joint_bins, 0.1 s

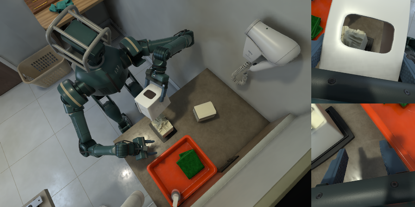R joints 55 25 -38 97 -113 86 -14, 540 -55 96, 29 57 -77, 89 -45 1, 53. L joints 94 59 -53 127 -71 77 -13, 370 117 279, 32 -61 -72, -94 -16 -29, 105. Torso joints 274. Base. Camera 701 -39 1047, -35 16 -92, 64 76 -11

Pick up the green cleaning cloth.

134 121 124 124 112 128 150 206 123 127 131 120 138 133 99 209 128 128 128 128
